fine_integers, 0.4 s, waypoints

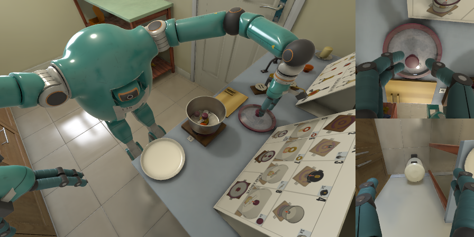R 426 -368 1053, 0 0 -100, 0 100 0, 126, tips 0 -75 146, 12 74 147, -12 74 147. L 608 320 937, 0 0 -100, 2 -100 0, 36, tips 0 28 146, 12 -26 147, -12 -26 147. Base. Camera 683 -198 1422, -47 40 -79, 69 72 -5
42646,-36830,105267,2,-31396,-64,12610,0,-7490,14558,1151,7364,14674,-1152,7364,14674,60803,31999,93678,31387,340,50,3642,0,2754,14587,1151,-2583,14672,-1152,-2613,14721,0,0,0

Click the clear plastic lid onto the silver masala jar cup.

42637,-36834,105271,2,-31397,-64,12610,0,-7487,14560,1151,7360,14675,-1152,7360,14675,59600,32253,92809,31386,335,53,3605,0,2714,14589,1152,-2518,14664,-1151,-2574,14719,4,13,0
